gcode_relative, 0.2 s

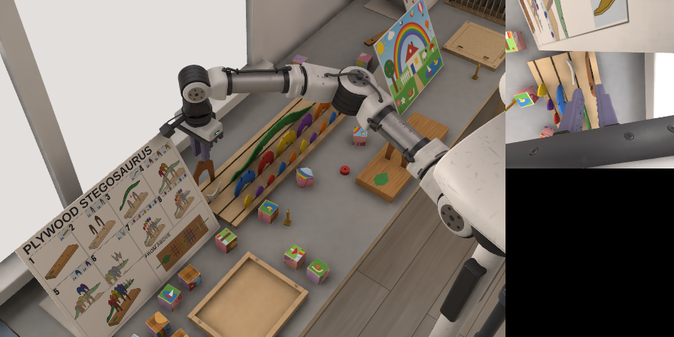R 775 324 155, 1 0 -100, 96 27 1, 18. Base. Camera -103 800 1232, 53 -38 -75, -59 -81 -1

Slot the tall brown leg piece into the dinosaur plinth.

G91 G1 X1.4 Y0.2 Z-19.4
